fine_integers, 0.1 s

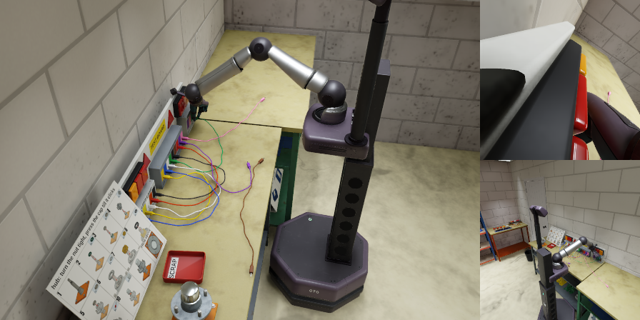R 698 -85 923, 13 0 -99, 0 -100 0, 21, tips 13 29 124, 25 64 125, 5 66 125, -10 42 58, -22 41 53. Base. Camera 54 1603 2070, 19 -76 -62, -97 -24 0
69775,-8510,92276,31325,3,2021,2084,1309,2935,12414,2451,6422,12532,487,6617,12466,-1041,4185,5803,-2175,4062,5293,0,0,0

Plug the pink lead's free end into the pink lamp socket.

69023,-8934,93394,31320,-67,2005,2237,1418,2734,12411,2414,6588,12534,582,6465,12467,-1043,4063,6273,-2140,3988,5666,-12,-1,0
